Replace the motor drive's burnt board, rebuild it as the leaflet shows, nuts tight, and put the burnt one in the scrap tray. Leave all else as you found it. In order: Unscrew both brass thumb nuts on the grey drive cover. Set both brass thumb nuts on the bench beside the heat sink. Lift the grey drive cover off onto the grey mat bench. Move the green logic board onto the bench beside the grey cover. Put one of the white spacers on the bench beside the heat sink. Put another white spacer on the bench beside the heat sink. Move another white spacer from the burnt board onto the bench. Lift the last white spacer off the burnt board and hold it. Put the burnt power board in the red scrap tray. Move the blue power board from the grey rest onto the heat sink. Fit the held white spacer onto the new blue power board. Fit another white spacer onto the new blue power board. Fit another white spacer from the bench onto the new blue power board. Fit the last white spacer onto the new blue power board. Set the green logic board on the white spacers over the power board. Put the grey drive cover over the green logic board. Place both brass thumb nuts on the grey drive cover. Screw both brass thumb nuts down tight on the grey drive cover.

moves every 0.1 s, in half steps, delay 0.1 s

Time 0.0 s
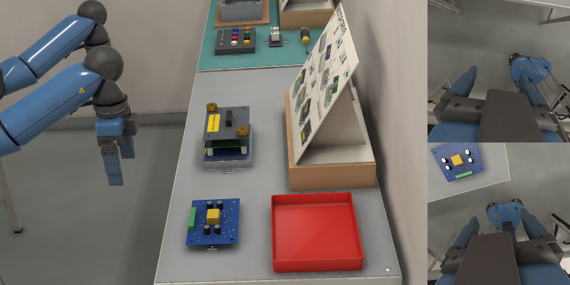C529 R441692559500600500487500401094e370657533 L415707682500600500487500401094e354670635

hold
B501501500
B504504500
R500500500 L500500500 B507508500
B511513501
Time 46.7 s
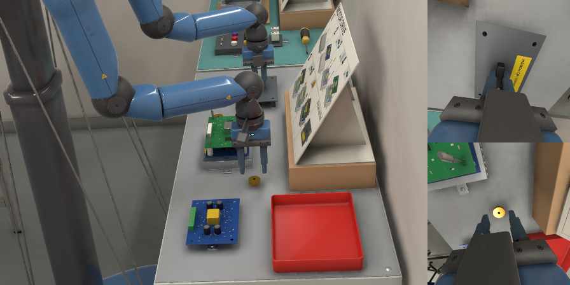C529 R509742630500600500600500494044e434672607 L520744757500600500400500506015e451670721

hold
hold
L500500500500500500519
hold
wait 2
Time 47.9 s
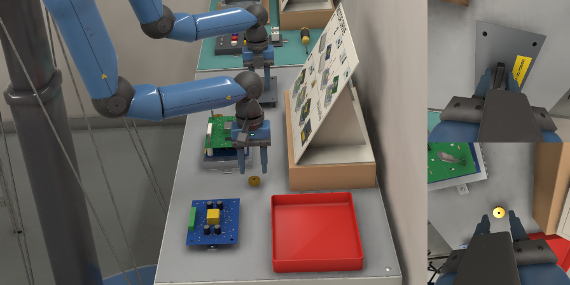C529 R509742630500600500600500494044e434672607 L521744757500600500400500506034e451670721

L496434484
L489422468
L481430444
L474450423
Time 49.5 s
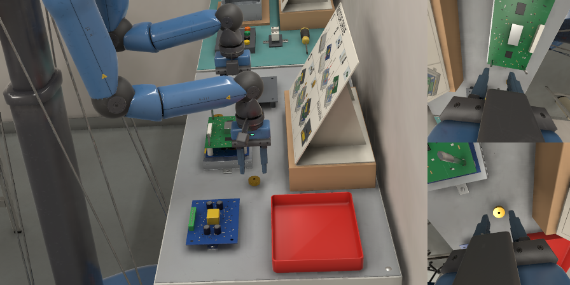C529 R509742630500600500600500494044e434672607 L500722691500600501400500506042e423673712

L476538424
L484554446
L491548469
L497534489
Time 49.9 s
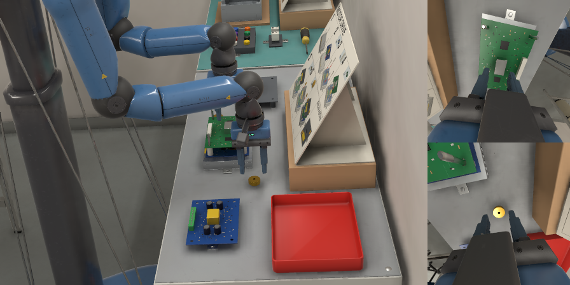C529 R509742630500600500600500494044e434672607 L495730678500600501400500506042e423673712

L501522498
L500514500
L500506500
hold
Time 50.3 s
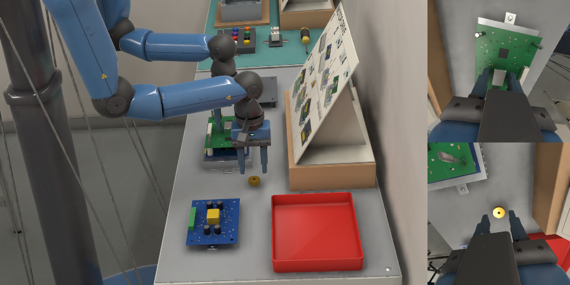C529 R509742630500600500600500494044e434672607 L495735676500600500400500506042e424673712

L500500500
L500500500500500500460
L500500500500500500460
L500500500500500500460
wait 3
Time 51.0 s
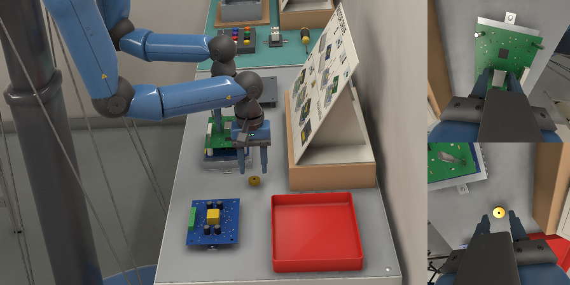C529 R509742630500600500600500494044e434672607 L495736676500600500400500506042e424673712

hold
L500500500500500500469
hold
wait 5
R498470503500500500487 L500480500
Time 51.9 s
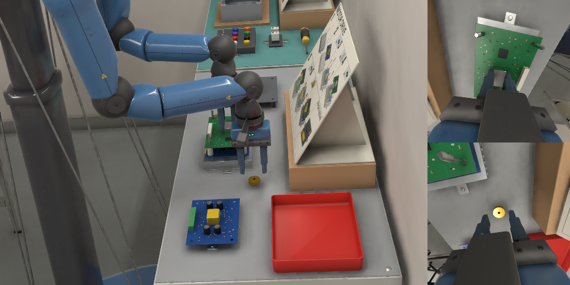C529 R509742630500600500600500494044e434672607 L495736676500600500400500506023e424673712

R491440511 L500462500
R473428526 L500448500
R452432544 L500440504
R440452560 L497448528
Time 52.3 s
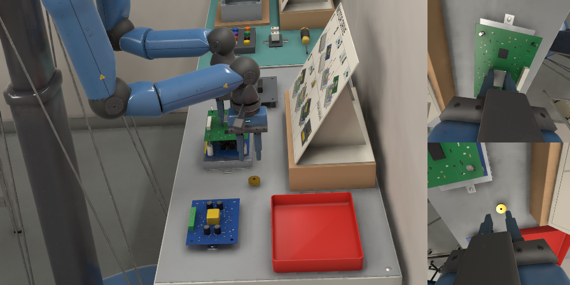C529 R505730635500600500600500494031e429672607 L495727676500600500400500506023e424673712

R430476569 L493464557
R426490575 L489482583
R427498573 L487494598
R438508563 L487500602
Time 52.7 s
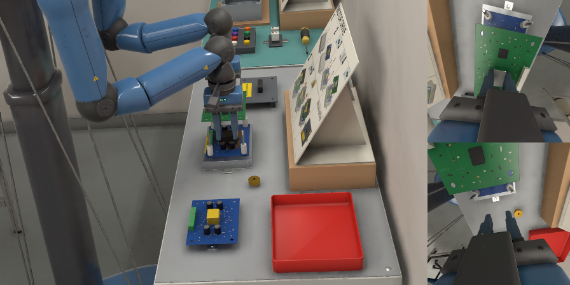C529 R492724648500600500600500494031e424673606 L494720688500600500400500506023e419673713

R450520547 L489500603
R473538526 L488500605
R493554507 L488502605
R499558502 L489504603
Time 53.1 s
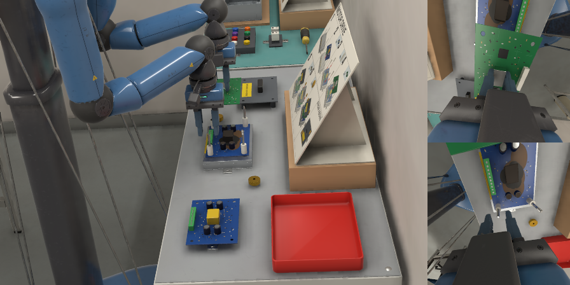C529 R482731658500600500600500494031e422673605 L490720713500600499400500506023e411671708

R500552500500500500500 L490506604
R500538500 L489512606
R500522500 L489520603
R500510500 L487534598
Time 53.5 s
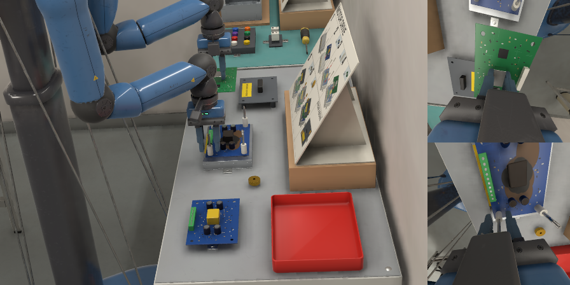C529 R482740658500600500600500494031e422673606 L488722733500600499400500506023e415672704

L490546593
L492564579
L494578564
L496584542
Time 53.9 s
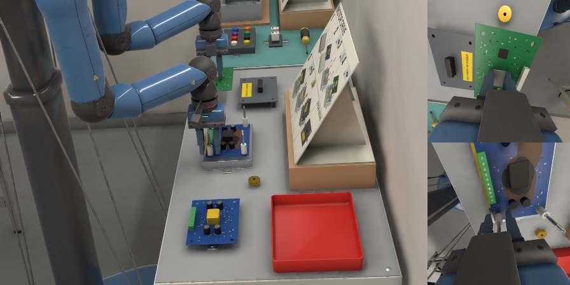C529 R482742658500600500600500494031e422673606 L486732753500600499400500506023e423673705

L498580522
L499556509
L500528500
L501514498
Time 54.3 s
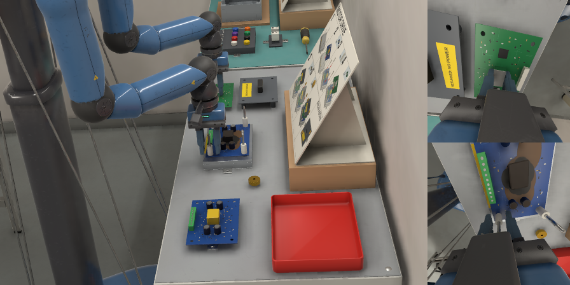C529 R482742658500600500600500494031e422673606 L485748759500600500400500506023e427673707

L500508500
L500504500
hold
hold
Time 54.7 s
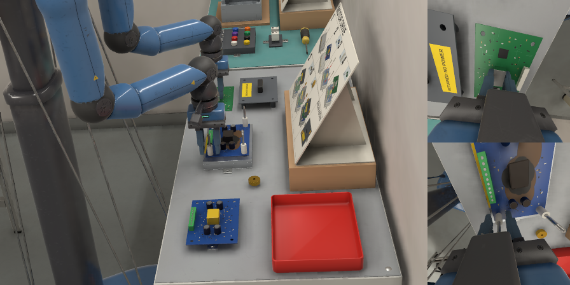C529 R482742658500600500600500494031e422673606 L485751759500600500400500506023e427673708

L500500500
R500500500500500500469 L500500500500500500519
hold
hold
R500498500
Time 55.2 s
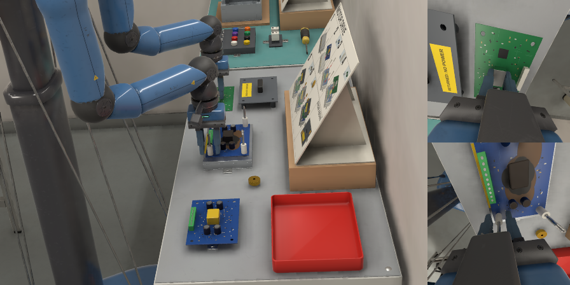C529 R482742658500600500600500494031e422673606 L485751759500600500400500506031e427673708

hold
hold
hold
hold
R500470500 L498482499500500500489
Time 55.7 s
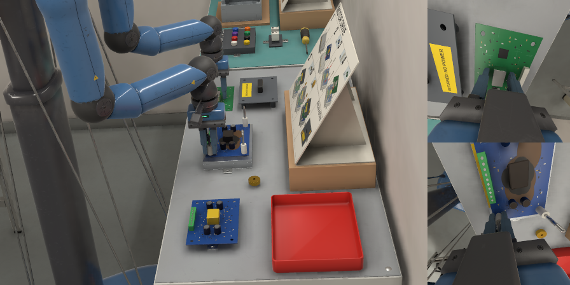C529 R482741658500600500600500494014e422673606 L485751759500600500400500506042e427673708

R500438500 L499460497
R500422500 L503432488
R498422496 L509412473
R494444480 L515416448
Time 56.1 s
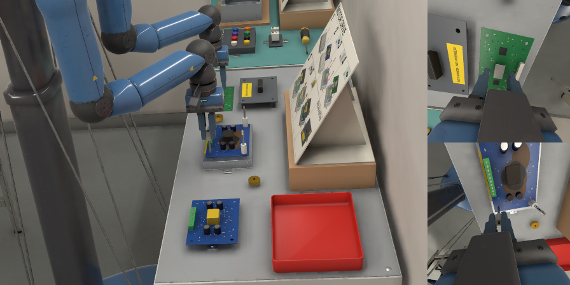C529 R482726658500600500600500494014e422673605 L486737756500600500400500506031e424673706

R487472457 L524432426
R480490434 L529454410
R476502420 L530470401
R477526423 L532484398
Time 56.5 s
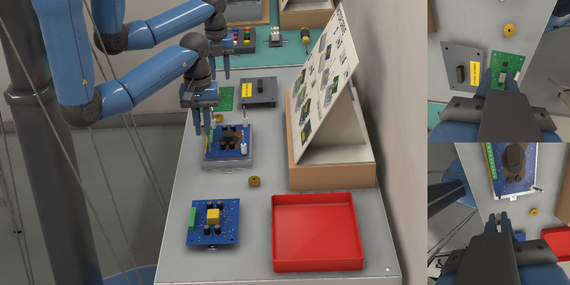C529 R478722647500600501600500494014e416673601 L492726741500600501400500506031e420673705

R480550434 L533492396
R486570454 L533498396
R493582473 L535502397
R497580486 L536502395
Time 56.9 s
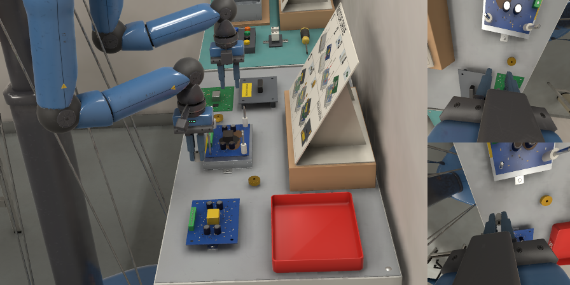C529 R474735634499600500600501494014e406672595 L498724718500600501400500506031e419673708

R500570493 L535502397
R499548497 L528508412
R498526499 L521518431
R500514500 L512538461
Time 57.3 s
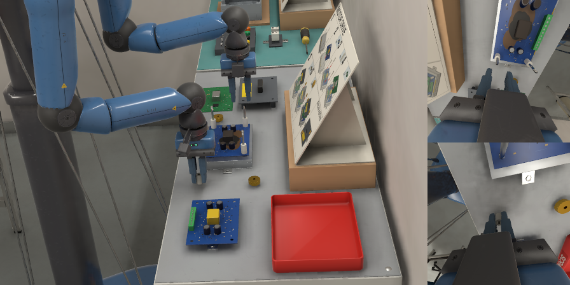C529 R474748633500600500600500494014e406672596 L505726698500600501400500506031e426673710

R500508500 L505554489
R499504502 L500558500
L500552500
L500538500
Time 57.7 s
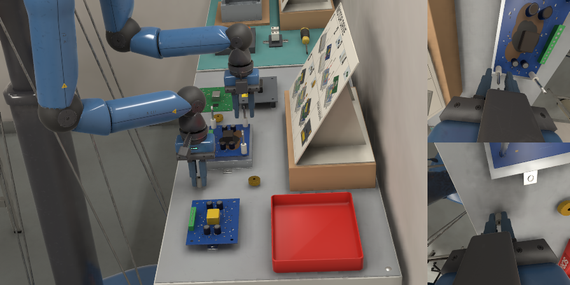C529 R474750633500600500600500494014e406672596 L506737695500600500400500506031e428673710

L500522500
L500508500
L500502500
hold
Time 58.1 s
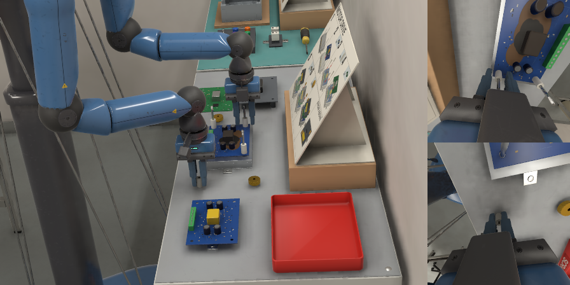C529 R474750633500600500600500494014e406672596 L506741695500600500400500506031e428673710

hold
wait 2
R500502500
R498504499
hold
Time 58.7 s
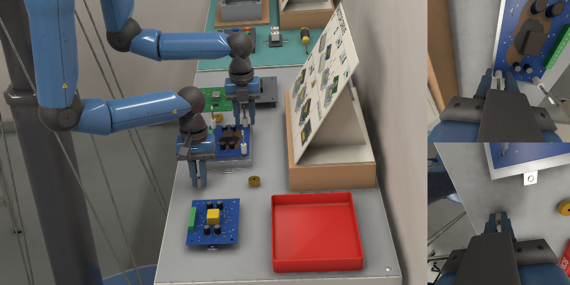C529 R474750633500600500600500494014e406672596 L506741695500600500400500506031e428673710

hold
R500502500500500500517 L500500500500500500469
hold
hold
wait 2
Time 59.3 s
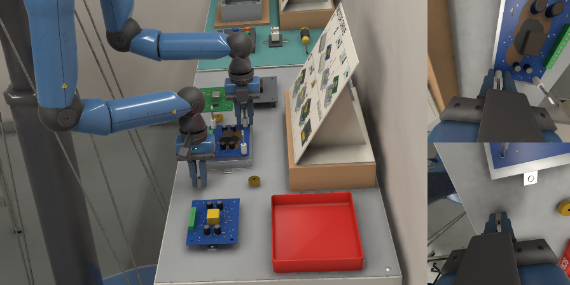C529 R474750633500600500600500494014e406672596 L506741695500600500400500506016e428673710

hold
hold
hold
hold
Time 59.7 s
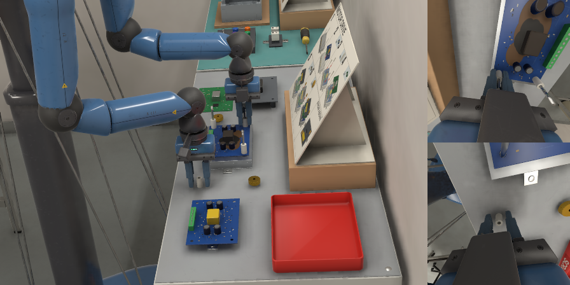C529 R474750633500600500600500494031e406672596 L506741695500600500400500506014e428673710

hold
R498476499 L498470499
R500450500 L500438500
R504426505 L500422500
R514412511 L500424504
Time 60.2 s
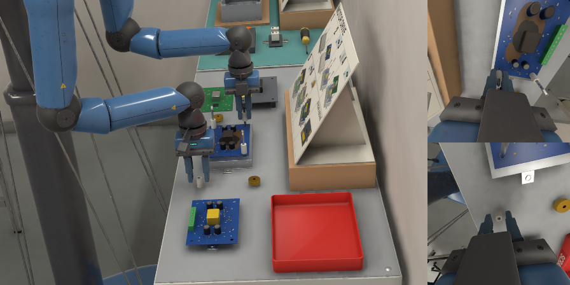C529 R474745633500600500600500494031e405672595 L506735695500600500400500506014e428673710

R530412523 L501446522
R547426538 L502472543
R565450551 L506492567
R576474560 L507504581
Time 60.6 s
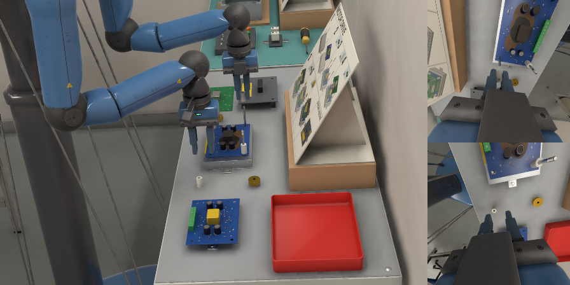C529 R482725639500600500600500494031e415673601 L507722701500600500400500506014e428673710

R578490564 L505526580
R576498563 L503550568
R567506552 L502570546
R549516539 L501582529
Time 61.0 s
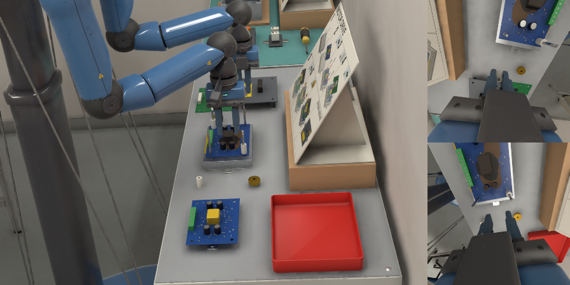C529 R497724652500600500600500494031e430672610 L508728716500600499400500506014e428673710

R525538520 L501580514
R507556504 L500570504
R498562499 L499548502
R498556499 L500526500
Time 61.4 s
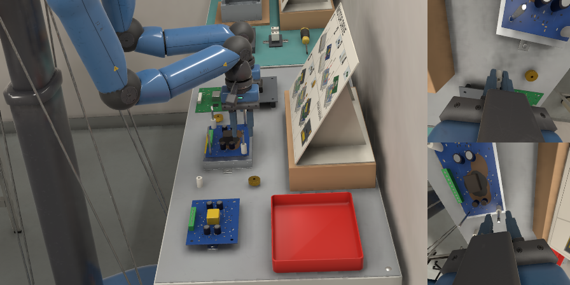C529 R504733657500600500600500494031e437670614 L508747720500600500400500506014e430673710

R500540500 L500514500
R500524500 L500510500
R498510499
hold
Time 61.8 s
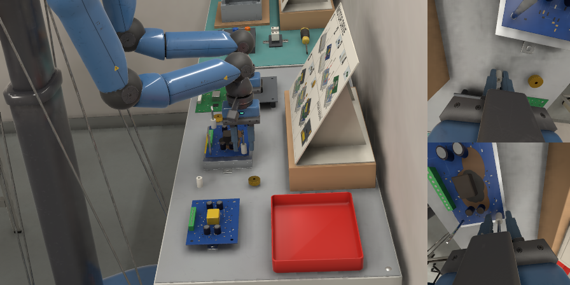C529 R504741657500600500600500494031e437670615 L508750720500600500400500506014e431673710

R500500500 L498500499
hold
R500500500500500500469 L500500500500502500517
L500500500
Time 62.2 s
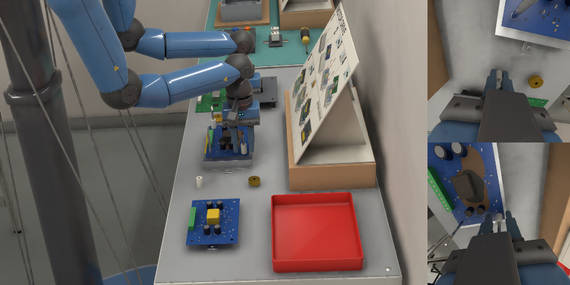C529 R504741657500600500600500494031e437670615 L508750720500600500400500506014e430673710

hold
hold
hold
hold
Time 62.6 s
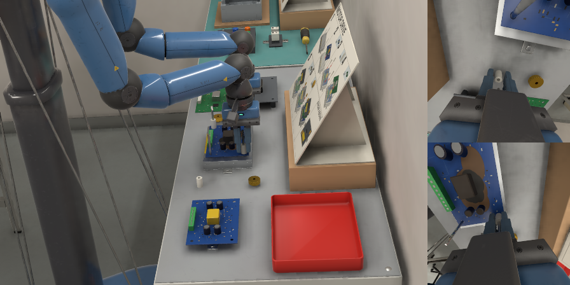C529 R504741657500600500600500494014e437670615 L508750720500600500400500507031e430673710

hold
hold
R500466500 L500478500
R500432500 L498454499
R500418500 L496432495
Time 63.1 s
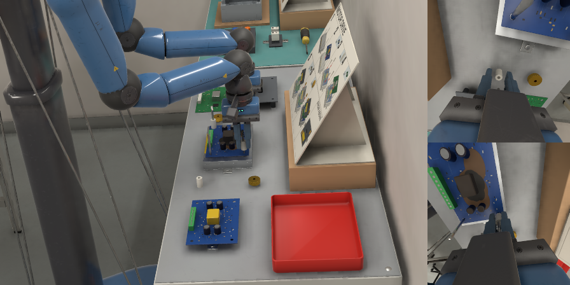C529 R504736657500600500600500494014e437671614 L508747720500600500400500507031e430673710

R498418496 L490416489
R487442478 L479414478
R478470456 L464424464
R465490434 L449448450
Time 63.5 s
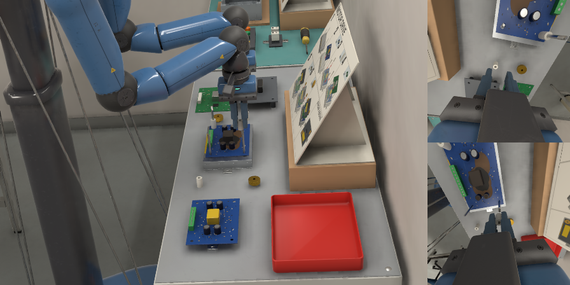C529 R503722654500600500600500494014e435671613 L504729717501600500400501507031e425673709

R459504421 L439470439
R460528424 L434486432
R464550436 L433498433
R476572455 L444510445
